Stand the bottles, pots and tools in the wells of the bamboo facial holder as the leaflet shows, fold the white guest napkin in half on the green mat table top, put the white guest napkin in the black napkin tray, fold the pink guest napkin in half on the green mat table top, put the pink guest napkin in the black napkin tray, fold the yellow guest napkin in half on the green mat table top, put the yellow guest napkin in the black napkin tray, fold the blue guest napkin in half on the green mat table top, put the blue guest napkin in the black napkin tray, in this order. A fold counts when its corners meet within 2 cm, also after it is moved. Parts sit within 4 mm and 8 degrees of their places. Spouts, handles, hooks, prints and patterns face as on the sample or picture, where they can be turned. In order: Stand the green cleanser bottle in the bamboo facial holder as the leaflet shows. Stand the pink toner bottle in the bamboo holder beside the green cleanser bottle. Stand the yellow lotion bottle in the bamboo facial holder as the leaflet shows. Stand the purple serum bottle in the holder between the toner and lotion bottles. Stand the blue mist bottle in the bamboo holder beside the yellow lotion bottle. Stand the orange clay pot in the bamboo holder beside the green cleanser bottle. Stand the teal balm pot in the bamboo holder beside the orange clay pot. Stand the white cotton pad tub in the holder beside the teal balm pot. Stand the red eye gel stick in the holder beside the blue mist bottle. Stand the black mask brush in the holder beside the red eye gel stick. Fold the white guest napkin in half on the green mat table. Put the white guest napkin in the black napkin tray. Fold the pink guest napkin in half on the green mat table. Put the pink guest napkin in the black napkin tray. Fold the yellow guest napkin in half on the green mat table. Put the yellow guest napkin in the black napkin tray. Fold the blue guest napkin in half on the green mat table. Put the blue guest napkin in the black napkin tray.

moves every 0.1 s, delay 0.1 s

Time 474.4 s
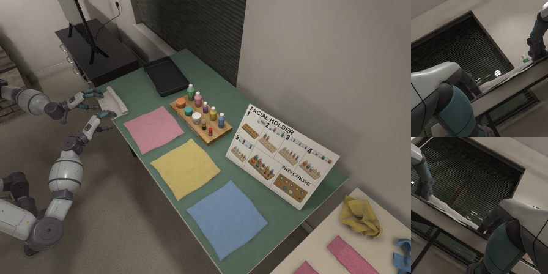C553 R360768490559552562536415538067t521514653i530602655m505601654e328764329 L332769528576553538453585476067t521485653i530398655m506398654e172756548

R500505501 L501505501m500501500
R501505501i500498499 L501506501
R501506501i501497499m501498500 L501506501500500501500i500503499
L501506501m500503500
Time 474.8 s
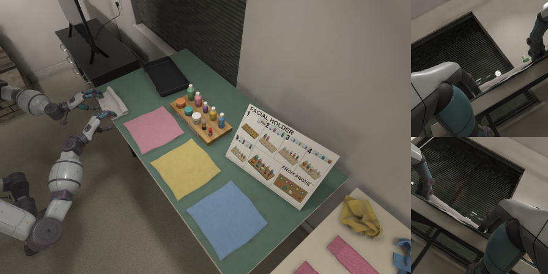C553 R360769490559552562535414538069t521514653i529604655m505604654e327765329 L332770528576552538453585476069t521485653i530396655m506396654e172757548

R501506501i501495500m501496501 L502506501i500505499m500504500
Ri500494500 Li500505500m500505500
Rm500494500 L501507501i500506500
R501506502i500493500 Lm500506500
Ri500492500m500493500 Li500507500m500507500
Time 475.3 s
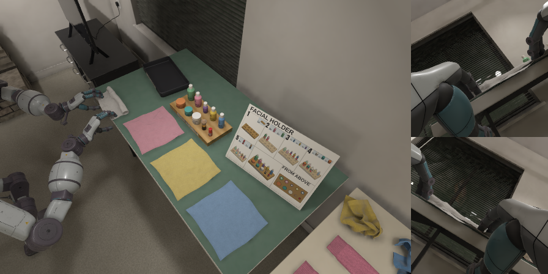C553 R360769490559551562535414537070t521514653i530604654m506604655e327766329 L331770528576552539454585477069t521485653i530396654m506395654e172757548

Rm500493500 Li500508500m500508500
Ri499491500m500492500 Li500509500
R500507501 Lm500509500
R499507500m500492499 L500507500i500509500
R498507499i500491500m500491499 L498507499i500510500m500509499
R497507498i500490500 L497507498m500510499
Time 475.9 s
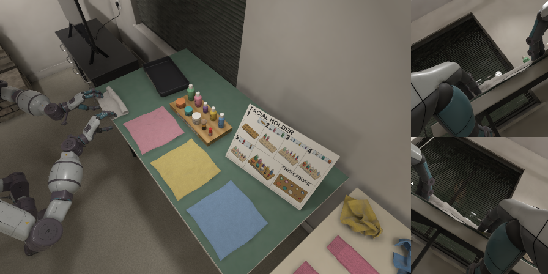C553 R359769489559551562535414537070t521514653i530604655m505604655e326766329 L331770528576552539454586477069t521485653i530396655m506396655e172757548

R496506498i500489500m501490499 L496507497i500511500
R495506497i500488500m501489498 L495507496m500511498
R496506497m501488498 L495507496i500512499m500512498
R497507498i500488499
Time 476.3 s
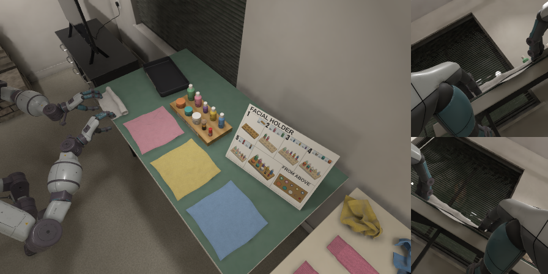C553 R358769489559551562535414537069t521514653i530604655m506604655e326766329 L330770527576552539454585477069t521485653i530396655m505396655e171757547

Ri500487499m500489498 Li500513499m501512498
Rm500489498
Lm501512497
Ri500487499m500489498
Li499513499
Ri500487498m500488497 Lm500512498
hold
Ri500487498
Ri500487499
hold
Rm501490498
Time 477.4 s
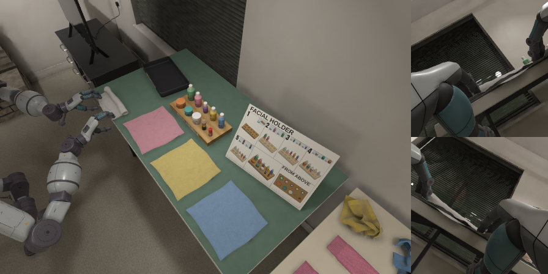C553 R358768488559551562535414537067t521514653i530601654m506601654e326766328 L329769527576552539454586477066t521485653i530398655m506399654e170757547

Li500513499
R500507500m501490499 L500507500
R500505500 L500505500
R500504500 Lm501511498
hold
Rm500492499
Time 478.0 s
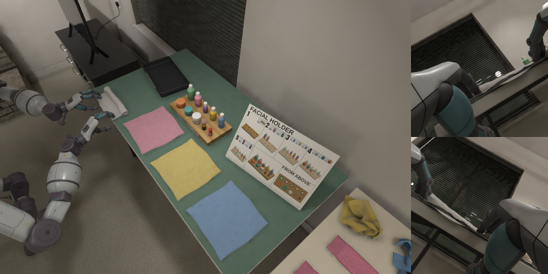C553 R358768488559551562535414537064t521514653i530599654m506599654e326766328 L329769527576552539454585477064t521485653i530401655m506401654e170757548

Rm500493499 Li500510498m501508498
Ri500491500m500494499
R501505502m500495499 L501505501i500509499m500507499
R504504504i500492500 L504504503
R507503506m500496499 L507503505i500507500m500506499
R510504508i500495500m500498500 L509504507i500505500m500504500
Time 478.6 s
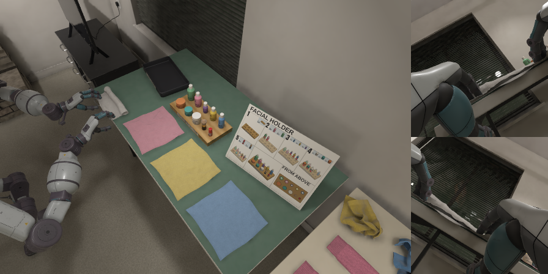C553 R358767489559551562535414537061t521514653i530596655m506596653e326766329 L330768527576552538453585477060t521485653i530405654m506405653e171757548

R511504509m500501500 L511505508i500502500m500501500
R511503508i500498500 L511504508i500501500m499499501
R511503508i500499500m500502501 L510503508i500499500m499498501
R511502508i500500499m500503501 L510503508i500499501m499497501
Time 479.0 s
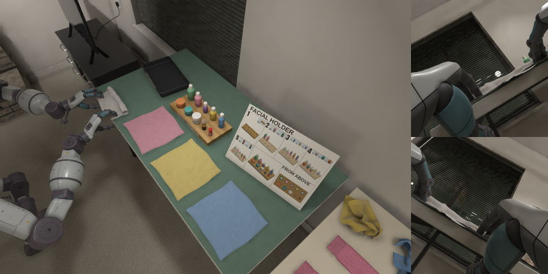C553 R362767492559552562536414538062t521515653i530596655m506597654e327766331 L334768530576552538453585477061t521485653i530404654m506404654e173757548

R510502507i500501499m500504501 L509502508i500498501m500497501
R509502507 L509501507i500498500
R507501505i499501500m500502500 L507501506i500498500m500498500
Ri499501500 Lm500498500
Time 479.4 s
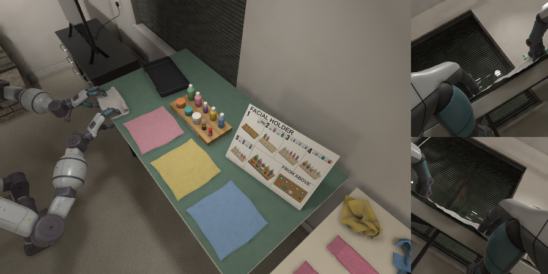C553 R366767494558552562536415538065t521515653i530598654m506601655e328766334 L337769532576553538453585476064t521485653i530401655m506401655e176757548

Ri499502501 Li500498500
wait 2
Ri501501500
hold
R501500501 L501500501
R503501502 L503501502
R504501503 L504501503
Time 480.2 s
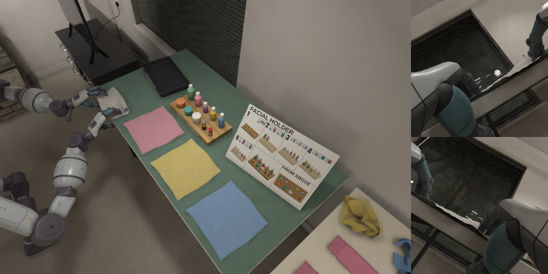C553 R366767495558553562536415538066t521514653i530601655m506601655e328766334 L338769533576553538452585476065t521485653i530399655m506399655e176757548

R504501504 L504501503
R503501503 L503500502
R502501501
hold
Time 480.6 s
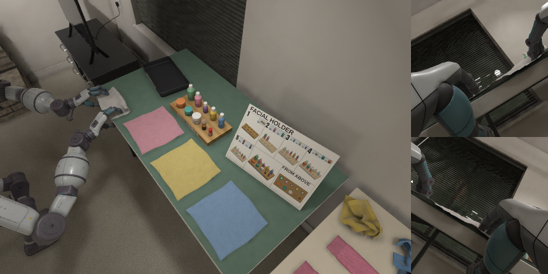C553 R368768496558553562536415538066t521514653i530601655m506601655e328766335 L339769534576553538452585476065t521485653i530399655m506399655e177757547

hold
R500500500
R500497500 L500497500
R500493500 L500494500
R496491497 L497491498
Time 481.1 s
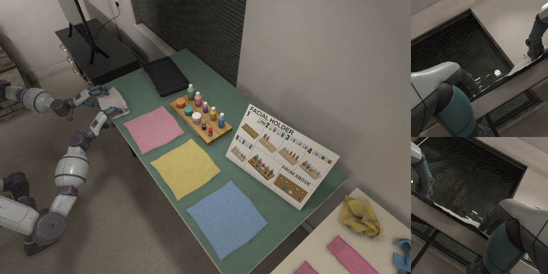C553 R368767496558553562536415538066t521514653i530601655m506601655e328766335 L339768534576553538452585476065t521485653i530399655m506399655e177757547

R492492495 L494491496
R488494492 L491494493
R486497491e499498492 L489497491
R485499491e499499491 L488500491
